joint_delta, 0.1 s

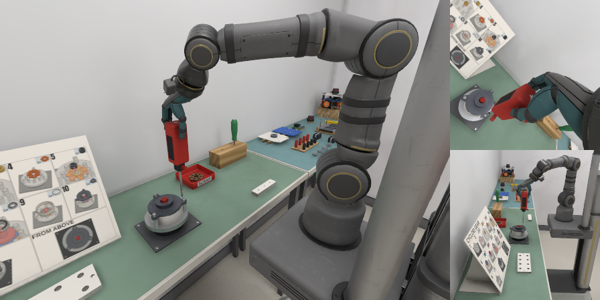R joints -26 -9 17 104 -25 59 49, 381 234 287, 0 -1 -100, 100 4 0, 36, tips 14 15 104, 18 63 105, 4 64 105. Torso joints 482. Base. Camera -71 489 453, 67 -63 -39, -69 -73 -1

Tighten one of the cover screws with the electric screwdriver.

R500504502501493502502485t503535486i499475492m500486496 B500500500
